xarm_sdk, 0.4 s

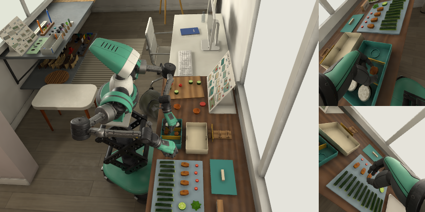R 371 -456 1056, 0 0 -100, 98 17 -1, 13, tips 15 33 125, 24 61 125, 6 61 125, -10 40 66, -21 39 59. L 332 -159 901, -27 -8 -96, -70 70 13, 17, tips 15 -23 124, 15 -67 126, 7 -44 69, -10 -41 61, -22 -39 56. Base. Camera 475 -1284 2214, -11 72 -69, 99 9 -7
right.set_servo_cartesian([371.5, -456.3, 1056.4, -179.7, 0.2, 100.1])
right.set_gripper_position(112)
right.move_thumb(15.0, 33.2, 124.8)
right.move_index(23.6, 60.6, 125.5)
right.move_middle(6.2, 61.1, 125.3)
right.move_ring(-9.6, 40.3, 65.6)
right.move_little(-21.4, 39.4, 59.2)
left.set_servo_cartesian([331.7, -159.0, 901.4, 172.0, -14.1, -133.3])
left.set_gripper_position(151)
left.move_thumb(14.7, -23.3, 124.1)
left.move_index(14.7, -66.7, 125.5)
left.move_middle(6.5, -43.9, 68.8)
left.move_ring(-9.6, -40.7, 61.5)
left.move_little(-21.5, -39.5, 55.6)
base.move(0.0, 0.0, 0.0)

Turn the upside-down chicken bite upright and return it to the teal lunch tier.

right.set_servo_cartesian([371.4, -456.4, 1056.4, -179.7, 0.2, 100.1])
right.set_gripper_position(115)
right.move_thumb(15.0, 33.0, 124.9)
right.move_index(23.6, 60.5, 125.5)
right.move_ring(-9.6, 40.4, 65.3)
right.move_little(-21.2, 39.4, 59.3)
left.set_servo_cartesian([331.6, -158.9, 894.2, 172.1, -14.1, -133.2])
left.set_gripper_position(23)
left.move_thumb(14.9, -28.2, 123.3)
left.move_index(15.1, -62.9, 123.9)
left.move_middle(6.4, -43.9, 68.7)
left.move_ring(-9.7, -40.9, 61.5)
left.move_little(-21.3, -39.4, 55.5)
base.move(0.1, -0.1, 0.0)
